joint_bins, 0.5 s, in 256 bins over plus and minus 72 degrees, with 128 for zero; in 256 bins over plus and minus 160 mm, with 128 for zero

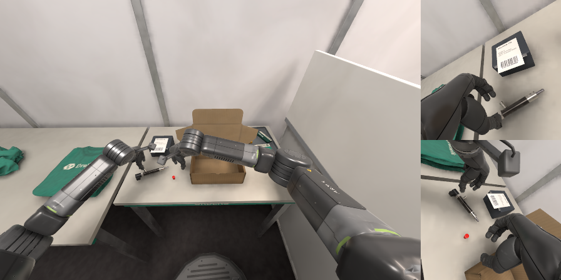R joints 67 10 -76 90 43 -70 41, 479 101 138, -2 -1 -100, 80 59 -2, 31, tips 15 24 124, 23 70 126, 6 70 125, -10 40 66, -21 39 59. L joints 37 43 -39 101 25 -80 53, 528 294 96, 0 0 -100, -95 -30 0, 35, tips 15 -22 124, 23 -72 125, 6 -72 125, -10 -40 66, -21 -39 60. Torso joints 346. Base. Camera 81 -5 644, 73 -6 -68, -8 -100 0

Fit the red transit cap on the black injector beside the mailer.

122 115 121 102 129 149 112 85 128 128 128 128 128 128 128 128 128 128 128 128 128 128 128 128 128 128 128 128 128 128 96 128 128 128 128 128 128 128 128 128 128 128 128 128 128 128 128 128 128 128
